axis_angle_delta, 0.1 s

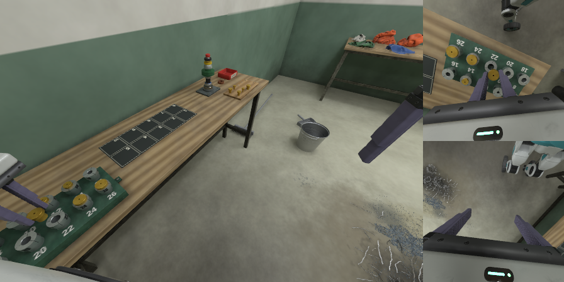R 399 -300 326, 0 0 -100, 0 100 0, 128. L 213 504 131, 0 0 -100, -99 -12 0, 31. Base. Camera 150 17 549, 70 15 -70, 21 -98 0

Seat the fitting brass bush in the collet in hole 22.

right position: 0.0 0.0 0.0
left position: 0.7 -0.9 -0.9; rotation: -0.29 -0.94 -0.19 0.1; gripper: 0.1
base: 0.0 0.0 0.0
